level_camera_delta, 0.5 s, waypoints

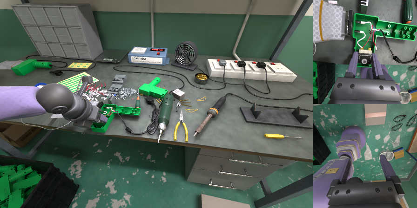R 257 126 64, 0 100 0, 99 0 -14, 68. L -195 334 296, 10 88 46, 99 -3 -16, 30. Camera 376, 0 67 74, 100 0 0

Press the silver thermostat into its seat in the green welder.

R500500500 L500500500500500500515
